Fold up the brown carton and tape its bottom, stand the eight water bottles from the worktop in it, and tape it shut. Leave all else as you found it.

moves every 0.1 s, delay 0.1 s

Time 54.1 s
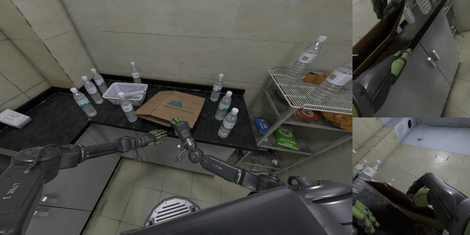C548 R493630359456538582482407533000t514545622i521551624m505551623r488546619l473551609e582622272 L465676346520596517426527438031t556396575i527357597m505344598r482354595l460377586e401585282 E487549

R474491509501498501500 Lr499504504
R475495508500498500500 Lm498508509r500504505
R478499507 Lm497509509r500504505
R481502505500499500500 Lm497509510
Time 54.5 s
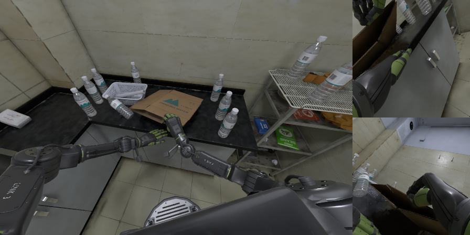C548 R483628363454538581481407533000t514545622i521551624m505551623r489546619l473551609e573623277 L465676346520596518426527439031t556396575i527357597m505345600r482354597l460377586e401585282 E487549

R486502504500499500500 Lm497509510
R491501503
R496500501 Lm497509510
Lm497510510
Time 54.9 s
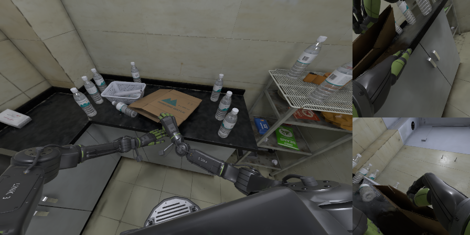C548 R479629365454538580481407533000t514545622i521551624m505551623r489546619l473551609e569624279 L465676346520596518426527439031t556396575i527357597m505345600r482355597l460377586e401585282 E487549

R500499499
Lr499503503
Lm497510510
Lr499503503
R501499499
Lm497511511
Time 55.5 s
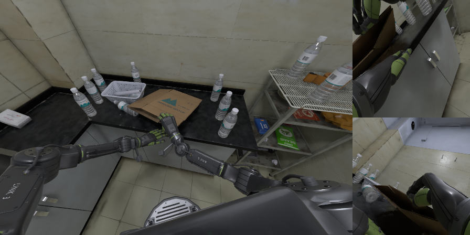C548 R479629365454538580481407533000t514545622i521551624m505551623r489546619l473551609e569624279 L466675346521596518426527439030t556396575i527357597m504346601r482355598l460377586e401585282 E487549

R501499500 Lr500503503
hold
R500499500500500499500
hold
Lm497511512
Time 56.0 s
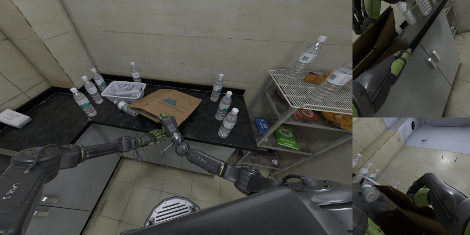C548 R479629365454538580480408533000t514545622i521551624m505551623r489546619l473551609e569624279 L466675346521596518426527439030t556396575i527357597m504346601r482355597l460377586e401585282 E487549

R500500499 Lm497512512
R500501499499500500500
R499502500 Lm497511511
R500501500 Lm497512511
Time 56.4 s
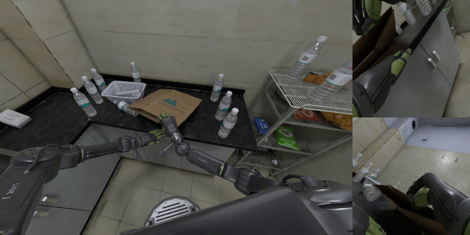C548 R479630365454539580480408534000t514545622i521551624m505551623r489546619l473551609e569624278 L466675346521596518426528439030t556396575i527357597m504346602r482356598l460377586e401585282 E487549

Lr501503503
hold
hold
R500500499 Lm498512511
R500501499
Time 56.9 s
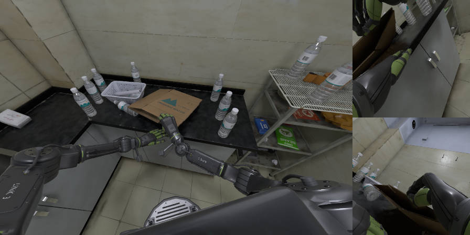C548 R479630365454539580480408534000t514545622i521551624m505551623r489546619l473551609e569624278 L466675346521596518426528439030t556396575i527357597m504347602r482356598l460377586e401585282 E487549

R500501499 Lm498512512
R500501499501500501500 Lm497513512
Lm497512512
hold
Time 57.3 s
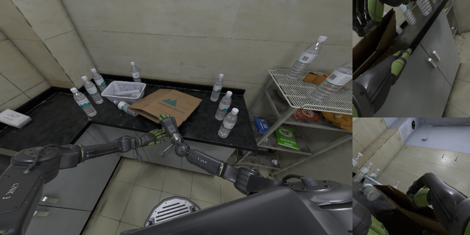C548 R479631364454538580481408533000t514545622i521551624m505551623r489546619l473551609e569624279 L466675346521596518426528439030t556396575i527357597m504347602r483356598l460377586e401585282 E487549

hold
R500500500 Lr500502503
R499501500
R499501500499500500500 Lr500501502
R500501500
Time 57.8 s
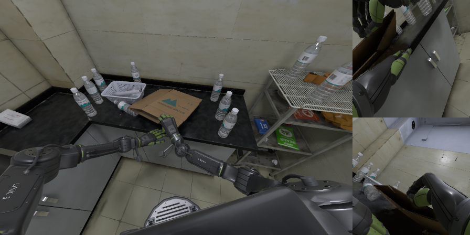C548 R478632365454539580481408534000t514545622i521551624m505551623r489546619l473551609e569624279 L466675346521596518426528439030t556396575i527357597m504346602r482355598l460377586e401585282 E487549

Lr500501501
Lr500503503
Lm497513513
Lr500501501
hold
L498504495
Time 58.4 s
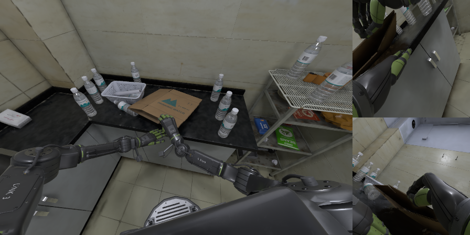C548 R479632365454539580481408534000t514545622i521551624m505551623r489546619l473551609e569624279 L466675346521596518426528439030t556396575i527357597m504346602r482355598l460377586e401585282 E487549

L498501494
L498496492497498502500m498512512
L497493489r500500499
L497493483498497501500m500511510r500499499
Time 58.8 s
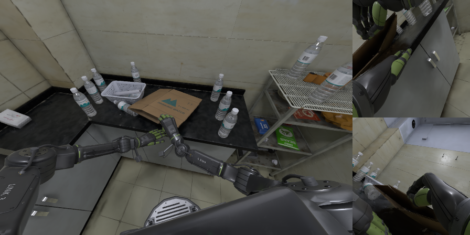C548 R479632365454539580481408534000t514545622i521551624m505551623r489546619l473551609e569624278 L465673343520597517427526437027t556396575i527357597m502351607r482356599l460377586e398583280 E487549

R502498497 L497493477499495501500m501510508
R506499494 L497496470500493500500m501506504
R511499490 L497496468501491499500m502493494
R516500486500499500500 L498498469502490499500m502490491
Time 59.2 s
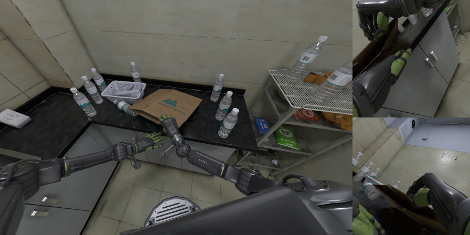C548 R481632362454539580481408534000t514545622i521551624m505551623r488546619l473551609e572624277 L463671332519596519433526430024t556396575i527357597m503358613r482355598l460377586e390591265 E487549

R520500484 L499498473502489499500m501490491
R521501483500499500500 L502499479501488499500m500493493e501527461
R521500483 L505500485501488499500e506523470
R521501483500499500500 L505500492501492500500e507517481
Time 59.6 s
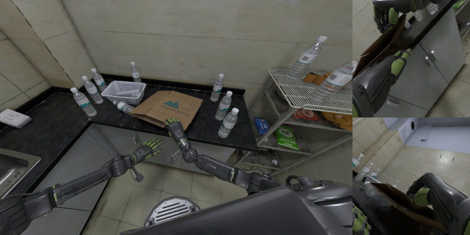C548 R489633356453539579480408534000t514545622i521551624m505551623r488547620l473551609e581622272 L464671323516596524447529420030t556396575i527357597m504347603r482355598l460377586e389603248 E487549

R521503484 L503500496501496500500e505510489
R519506485501499501500 L501499499501498500500e502504496
R518509485501498501500 L501499499
R517512486
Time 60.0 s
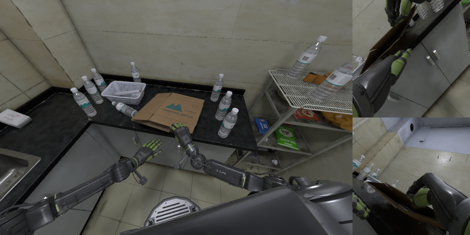C548 R497635349451539578480408533000t514545622i521551624m505551623r488547620l473551609e590619269 L464671323515596525450530419030t556396575i527357597m504347602r482355598l460377586e390605245 E487549

R517514486500499500500
R517516486
R516516486500499500500
R515515487500499500500
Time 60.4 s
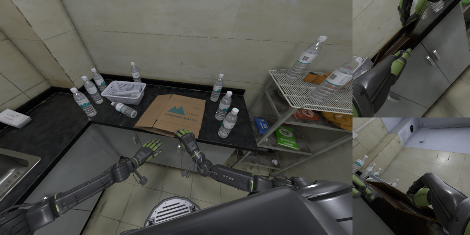C548 R505642343450539577479408533000t514545622i521551624m505551623r488548620l473551609e595616267 L464671323515596525450529419030t556396575i527357597m504347602r482355598l460377586e390605245 E487549

R514514489
R511514491
R506512494
R503509496
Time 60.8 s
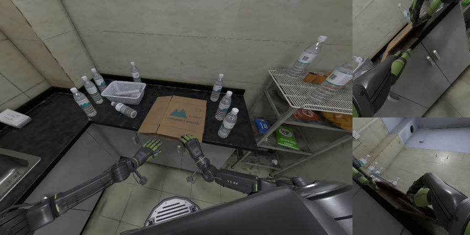C548 R509649340449539577479408532000t514545622i521551624m505551623r488549621l473551609e597615266 L464671323515596525450529419030t556396575i527357597m504347602r482355598l460377586e390605245 E487549

R501505498
hold
hold
hold
L503500502500501500500
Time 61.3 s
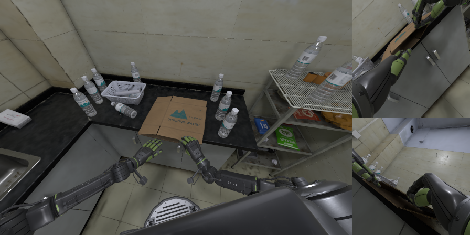C548 R509650339449539577479408532000t514545622i521551624m505551623r488549621l473551609e596616266 L464671323515596525450529419030t556396575i527357597m504347602r482355598l460377586e390605245 E487549

R500499499500499500500 L506500505
L509500510500503500500
L511501515500504500500
L511500518499506500500
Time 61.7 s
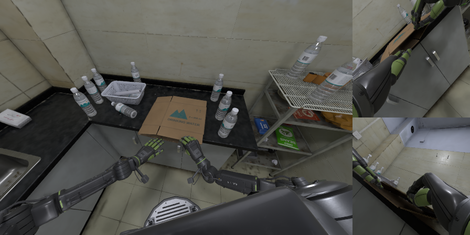C548 R509650339449539576478408532000t514545622i521551624m505551623r488549621l473551609e597615266 L467672326516596525447529420030t556396575i527357597m504347602r482355598l460377586e392605251 E487549

L509500520499507500500
L507499521500507501500
L505500519499507501500
L503502517499506501500
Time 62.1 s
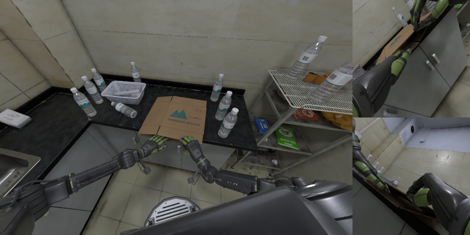C548 R509650339449539576478408532000t514545622i521551624m505551623r488549621l473551609e597615266 L471672335518596522439528426030t556396575i527357597m504347602r482355598l460377586e395599265 E487549

L501504514500505500500l499499499
L501507508499504500500
L499508504499502501500m500499499
L499507501499501501500m500501501r500500499l500499499
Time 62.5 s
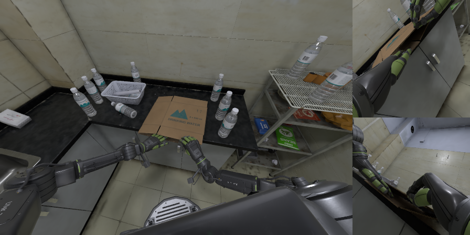C548 R509650339449539577478408532000t514545622i521551624m505551623r488549621l473551609e597615266 L472675340519596520434527430031t556396575i527357597m504345600r482355597l460376585e398595272 E487549

L498507500499501501500
Lm500503504r500502502
Lm500504504r499501502
Li499502503m500503503
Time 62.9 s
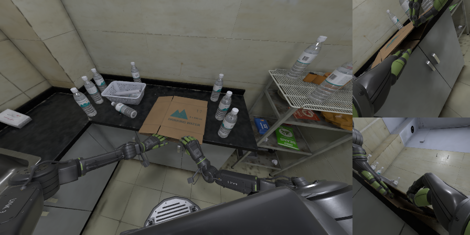C548 R509650340449539577478408532000t514545622i521551624m505551623r488549621l473551609e596615266 L471676341520596521433529432032t556396575i528355595m505343598r483353595l460376584e399595272 E487549

Lm500503503r499503503
Rt507535478r500497498 Li499503504m499504505r499503503
Rt505524487i499489494m499498498r500503500l499505500 Lr499503504
Rt502499499i500506500m499510501r499511501l499512501 Li499503503m499505506r499503504
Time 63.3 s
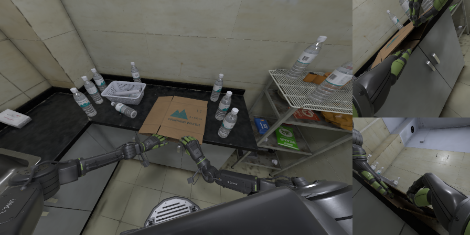C548 R509650339449539577478408532000t514546622i521551624m505551623r488549620l473551609e596615266 L471676341520596521433529432032t556396575i527355595m505344598r482354595l460376584e399595272 E487549

Rt501480502i500517501m499515501r500518501l498518500 Lm499506506r499504505
Rt501477503i500516501r500512500l500512500 Li498503504m499506507r499503503
R500499500m500510501r500511500l501507499 Lr500503503
Rl501505499 Li499503504r500503503
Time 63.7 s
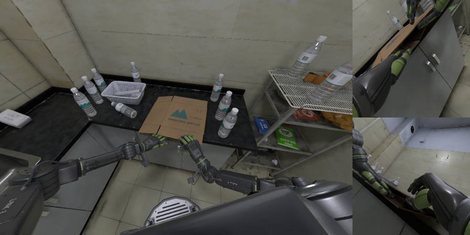C548 R509650339449539577478408532024t515528624i521568625m504566624r488565621l471568610e596615266 L472675341520596521433529432031t556396575i527356596m504345599r482354596l460376584e399595273 E487549

Rt500498500 Lm500507507r500504504
Li499504504m500507508
hold
Li499503503m500507508r500503504
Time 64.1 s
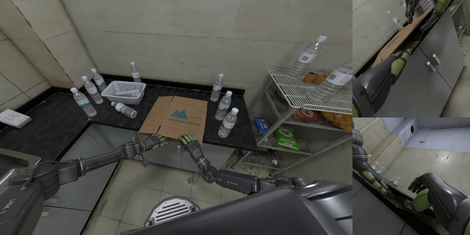C548 R509650339449539577478408532031t515524624i521570625m504570625r487571621l472573609e596616266 L472675342521596521433530432030t556396575i526357597m504346601r482355597l460376584e399595273 E487549

R500500499 L498506497r500504504
R501500498 Lr500503504l500501501
R503501496
R504501496 Li500502502m500508508
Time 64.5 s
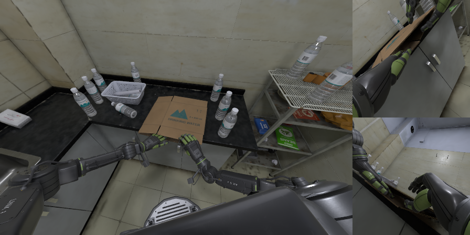C548 R510650339449539577478408532031t515524624i521570625m504570625r487571621l472573609e597615266 L472675342521595521433530432030t556396575i526357597m504346601r482355598l460377585e399596272 E487549

R504502495 Lr500503503
R504502495 Lr501503503
R503501497 Lr501502502
R502500498 Lm500508509r500503503
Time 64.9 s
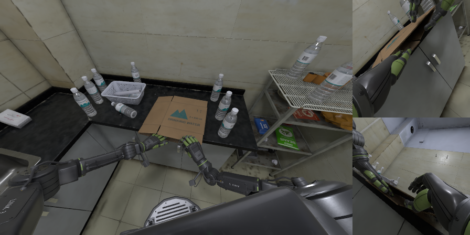C548 R511651337449539577479408532031t515524624i521570625m504570625r487571621l472573609e598615265 L472675342521595521433530432030t556396575i527357597m505346601r482355597l460377585e399596272 E487549

Lr500503503
R500500499
Lm499509509
hold
Li499502502
R499500502500502500500
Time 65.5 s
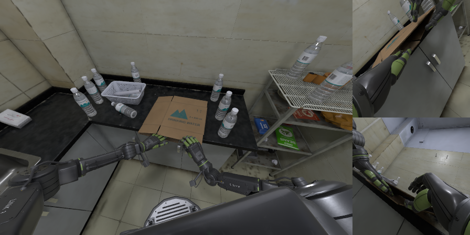C548 R512652337449539577478408532031t515524624i521570625m504570625r487571621l472573609e598615265 L472675342521595521433530432030t556396575i527357597m504346601r482355597l460377585e399596272 E487549

R499501505500504500500
R499502510501505500500 Lm499509510
R499502513501505500500 Li499502503l500500499
R499501515501505500500 Lr500502503
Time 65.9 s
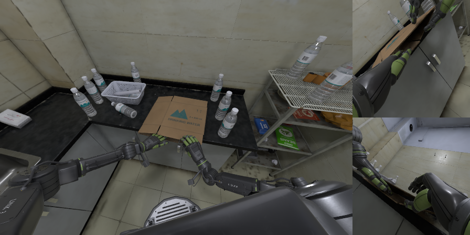C548 R512652340453538580480408533031t515524624i521570625m504570625r487571621l472573609e594617265 L472675342521595521433530432030t556396575i527357597m504346601r482355597l460377585e399596272 E487549

R499500516 Lm499509509l501501500
R500499516 Li499502502m499510510
R500499514 Li499501501r500501502l500499499
R500500510
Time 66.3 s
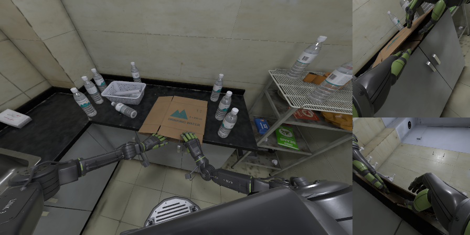C548 R512653347456538581482407533030t516525624i521570625m504570625r487571621l472573609e592618268 L472675342521595521433530432030t556396575i526357597m504346601r482355598l461378585e399596272 E487549

R500501506 Li500502502r501503503
R500500503t499498500 Lm500510510
Rt499497500 Lr500502501
hold
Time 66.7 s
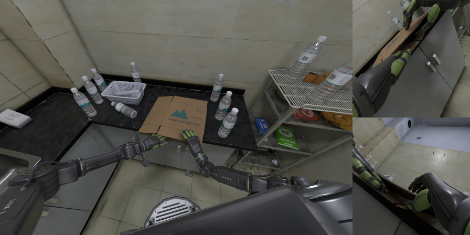C548 R512653349456538581482407533029t516526624i521570625m504570625r487571621l472573609e591618269 L472675342521595522433530432030t556396575i527357598m505347602r483356599l460377584e399596272 E487549

Rt498496500 Lr500501500l499500500
Rt498502500i500495500m500496500r500495500l500495500 Li499501501r500501500
Rt499503500 Lr500501499
Ri500495500m500496500r500495500l500494500 Lr500501499l500500501
Rt500503500i500495500m500496500r500495500l501495500 Li500500501m499509509r500500498
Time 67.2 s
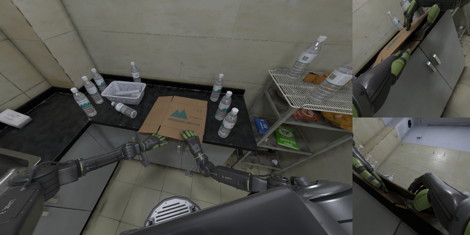C548 R512653349456538581482407533022t515528624i521565625m504566625r487566621l472568609e591618269 L472675342521595522433530432029t556396575i526357598m505347602r483356599l460376584e399596272 E487549

Ri500495500m500496500r500495500l501495500 Li499500500r500499497l500501502
Rt500503500i500495500m500495500r500495500l500496500 Li500501500r499499496l500500499
Rt500503500i500494499m500495500r500495500l500496500 Lr499498495l500501500
Rt500503500i500499499m500495500r500495500l500496500 Li500500499r499498494
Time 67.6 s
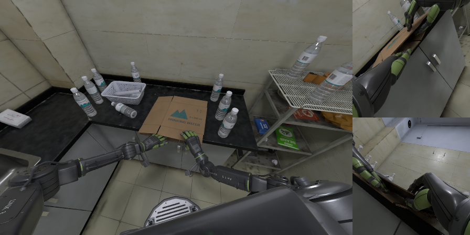C548 R512653349456538581482407533014t515531624i521560626m504561625r487559621l472562609e591618269 L472675342521595522433530432030t556396575i526357598m504346601r482355596l460378587e399596272 E487549

Rt500503501m500501500r500495500l500496500 Lr499497494l500501501
Rt500503501r501500500l500496500 Li501500499m499510510r500499498l500498497
Rt500504500i500501500r500501500l500496500 Li501500499m499511510
Rt500506500l500496500 Li501500499r500500502
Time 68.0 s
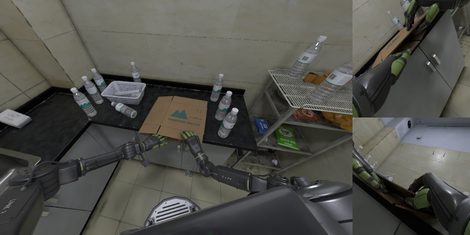C548 R512653350456537582482407533011t515535625i521561625m504561625r488558622l472556609e591618269 L472675342521595521433530432030t556396575i526357597m504346601r482354593l461380588e399596272 E487549

Rt500506500l500497500 Li501500498
Rt500505500 Li501500498r500501502
Rt500504498i500498499m500499499r501498499l500504500 Li501500497m499510510
Rt501516493i500491497m500495498r501497499 Li502499496r500501501
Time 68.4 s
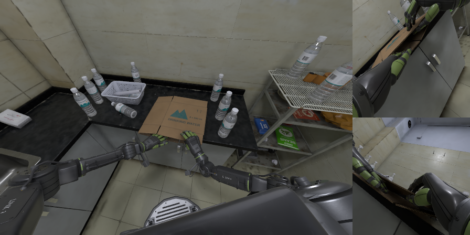C548 R512653349456538581482407533005t516542624i521562625m504561625r487559622l472555609e591618269 L472675342521595521433530432031t556396575i526356596m504346600r482355595l461379588e399596272 E487549

Rt504529484i499483494m500491496r501495498 Li502498495r500500501
Rt506537476i499478491m501488495r501494497 Li501501500m499510511
Rr500494497 Li499502503r500501502
Rr500495498 Li499503505m499512513
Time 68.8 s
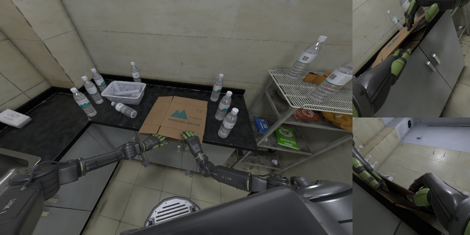C548 R512653350456537582482407533000t516545622i521559624m505559624r488557621l472558609e591618269 L472675341520596521433529432031t556396575i528356595m504345600r482354596l461379588e399596272 E487549

R499498499t505535477 Ll499498496
R498495499e500501495 Li499502503m499513513r500501502l499498497
R497490499 Li499501502
R495486500 Lr501501502l500501501
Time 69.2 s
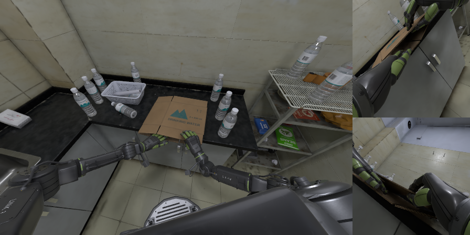C548 R511651350456537582482407532000t516545622i521559624m505559624r487557621l472558609e591618268 L472675342521595521433530432030t556396575i527357597m504346602r482354597l460379588e399596272 E487549

R495483500499499500500 Li499500501r501502502l500498497
R495485500 Li499500500r501504503
R496489500 Lr500503502
Li500499499r500501500
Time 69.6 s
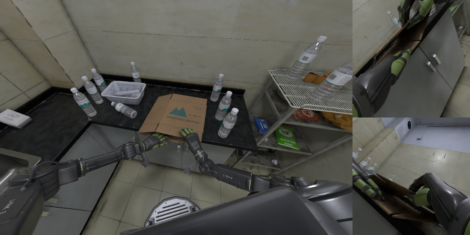C548 R509646350455538581481407533000t516545622i521559624m505559624r487556621l472558609e593617268 L472675342521595522433530432030t556396575i526357597m504347602r483356598l461380589e399596272 E487549

Li500500501
Li500501501
Li500500499r500499500
R500497499 Li500500499m499513512
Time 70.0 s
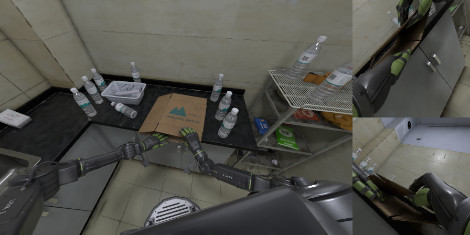C548 R509646350455537581482407533000t516545622i521559624m505559624r487556621l472558609e593617268 L472675342521595522433530432030t556396575i526357598m504347602r483355597l461380588e399596272 E487549

R498494499 Lr500500501
R495490500500499500500 Li501499498
R490484501
R486479503500499500500
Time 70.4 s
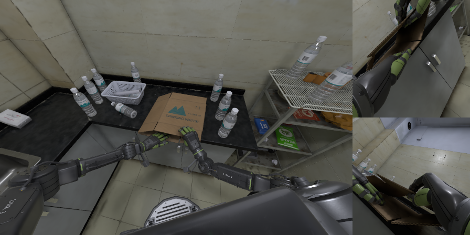C548 R507642351454537581481407532000t516545622i521559624m505558624r487556621l472558609e593617268 L472675342521595522433530432029t556396575i526357598m504347602r483355598l461379588e399596272 E487549

R482477504499498500500 L498507496m499512511
R480478504499498500500 Li501499497
R477479505500498500500 Li501499497
R475481506500497500500 Li501499496m499512512
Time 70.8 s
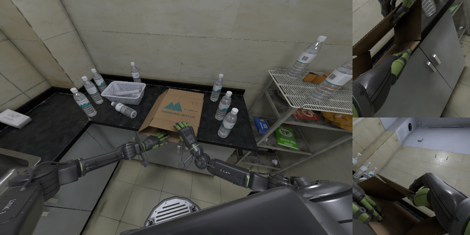C548 R499633353452537580481407532000t516545623i521559624m505558624r487556620l472558609e589619270 L471675342521595522433530432029t556396575i526357598m504347602r483355598l461379588e399596272 E487549

R473484506 Li501498495
R472487506500498500500 Li501498496m499512512r500499499
R471491506499497500500 Li500500501m499512512r500499499
R471495506499497499500 Lr500501500
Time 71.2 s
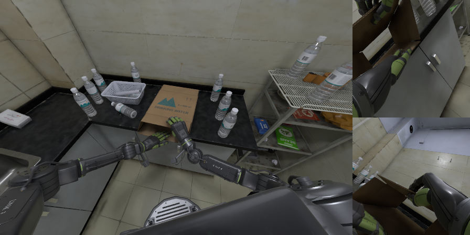C548 R489628356450537579480407531000t516545623i521559624m505558624r487556620l472558609e582621273 L471675342521595522433530432031t556396575i527355594m504346602r482354596l461379588e399596272 E487549

R474500506t504535478i499479490m500490495 Lm500512512r500499499
R477505505498498499500
R482507503 Lr500501501
R487508502 Lr500501501
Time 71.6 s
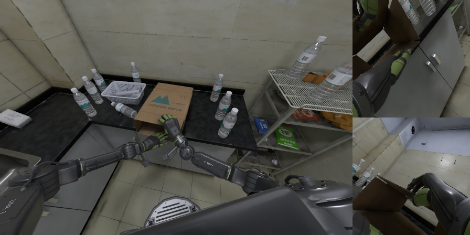C548 R480627359450537579480407531000t517545623i527558624m505559624r487557620l472558609e574623277 L471675342521595522433530432030t556396575i527356596m504346601r482354596l461379588e399596272 E487549

R493509500 Lm500513513r500501501
Lm501513513r500501501
Ll500501501
Ll499498497
L499506497m501513512
Ri492478489m500489495r501496499 L499504497
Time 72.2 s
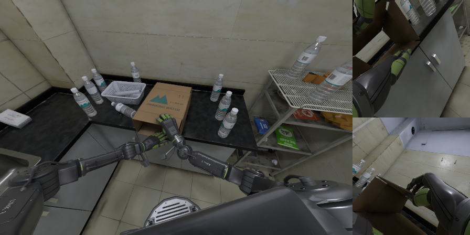C548 R479627359450536579480407530000t517545623i527558624m505559624r487557621l472558609e573623277 L471675342521595522433530432030t556396575i527356596m504346602r482355597l461380589e399596272 E487549

L499501498
R498508499497498498500 L500497499
L502494500497501502500l500498497
R498508499497498499500 L506494502498504501500
